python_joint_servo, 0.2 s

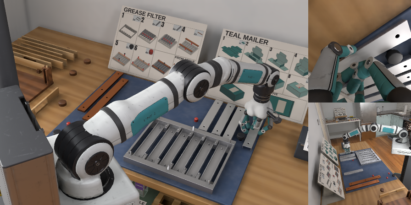R joints -9 72 42 0 66 -116, 789 115 827, 1 0 -100, -57 82 -1, 38, tips 0 -24 147, -20 7 92, 16 23 147, -16 23 147, 14 4 120. Torso joints 663. Base. Camera -183 -720 1833, 42 69 -59, 87 -50 4
arm.servo_j([-0.157, 1.251, 0.725, -0.002, 1.158, -2.020])
arm.gripper.move(0.038)
arm.move_thumb(0.000, -0.024, 0.147)
arm.move_index(-0.020, 0.007, 0.092)
arm.move_middle(0.016, 0.023, 0.147)
arm.move_ring(-0.016, 0.023, 0.147)
arm.move_little(0.014, 0.004, 0.120)
torso.move(0.663)
base.move(0.000, 0.000, 0.000)

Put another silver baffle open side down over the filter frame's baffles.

arm.gripper.move(0.020)
arm.move_thumb(0.000, -0.009, 0.142)
arm.move_index(-0.020, 0.007, 0.093)
arm.move_middle(0.011, 0.014, 0.145)
arm.move_ring(-0.011, 0.014, 0.145)
arm.move_little(0.016, 0.005, 0.117)
